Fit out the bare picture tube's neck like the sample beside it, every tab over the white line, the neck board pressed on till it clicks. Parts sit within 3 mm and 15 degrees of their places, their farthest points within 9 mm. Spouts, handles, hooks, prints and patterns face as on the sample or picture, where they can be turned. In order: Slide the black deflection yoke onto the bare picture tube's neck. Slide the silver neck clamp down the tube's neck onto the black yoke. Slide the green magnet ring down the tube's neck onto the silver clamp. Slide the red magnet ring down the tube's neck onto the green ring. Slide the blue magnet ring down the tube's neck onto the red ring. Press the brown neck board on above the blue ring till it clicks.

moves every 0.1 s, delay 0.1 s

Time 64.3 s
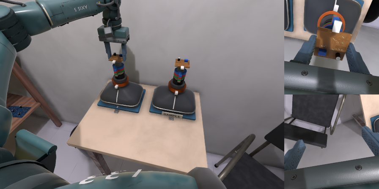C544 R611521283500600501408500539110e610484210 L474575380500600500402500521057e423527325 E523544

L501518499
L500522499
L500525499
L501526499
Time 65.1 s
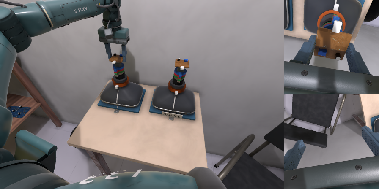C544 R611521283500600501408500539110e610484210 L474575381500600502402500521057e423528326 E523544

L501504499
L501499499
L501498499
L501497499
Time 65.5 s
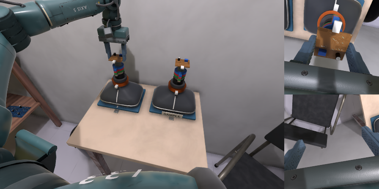C544 R611521283500600501408500539110e610484209 L473575380500600501402500521057e423527325 E523544

hold
hold
L501497499499500501533
hold
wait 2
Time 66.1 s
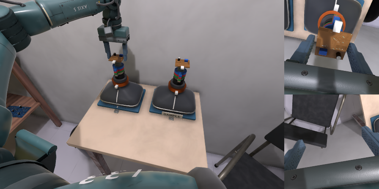C544 R611521283500600501408500539110e610484210 L474574380500600501402500521068e423527325 E523544

hold
hold
L500497499
L500489500
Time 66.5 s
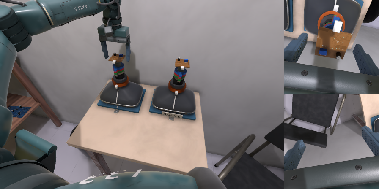C544 R611521283500600501408500539110e610484209 L474574380500600500402500521090e423527325 E523544

L500478500
L500468498
L497467489
L494473475e483487489
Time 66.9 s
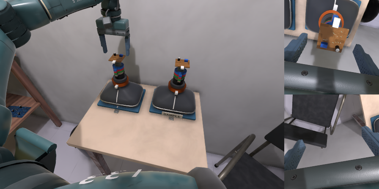C544 R611521283500600501408500539110e610484209 L474566379500600500402500521090e424524325 E523544

L491482465
L491488463
L493493469
L495496478
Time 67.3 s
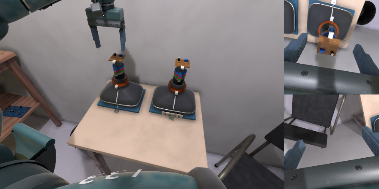C544 R611521283500600501408500539110e610484210 L471556367500600501402499521090e415520320 E523544

L497498487
hold
hold
hold
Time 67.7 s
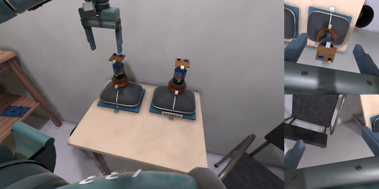C544 R611521283500600501408500539110e610484210 L469555360500600500402499521090e411520317 E523544

hold
hold
hold
hold
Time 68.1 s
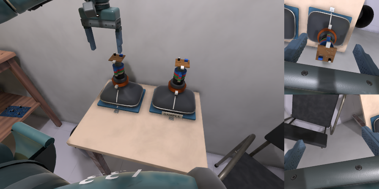C544 R611521283500600501408500539110e610484210 L469555360499600500402499521090e412520317 E523544

hold
hold
hold
hold
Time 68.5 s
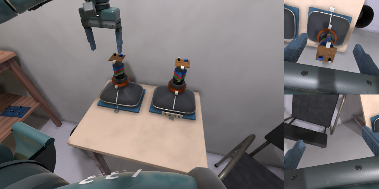C544 R611521283500600501408500539110e610484210 L469555360499600500402499521090e412520317 E523544

done
